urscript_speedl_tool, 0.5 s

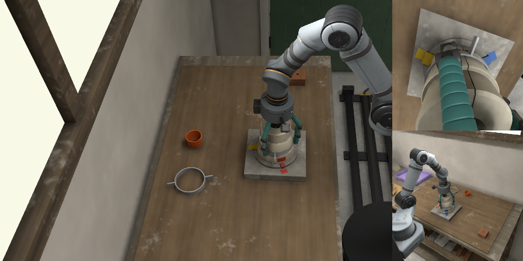R 118 1194 1005, -2 100 0, 62 1 79, 114. Base. Camera 1290, -9 74 67, 99 12 0

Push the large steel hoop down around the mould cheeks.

speedl(in_tool([0.000, 0.000, 0.005, -0.02, -0.01, 0.00]), a=5)
rq_move(47)
set_base([0.000, 0.000, 0.000])
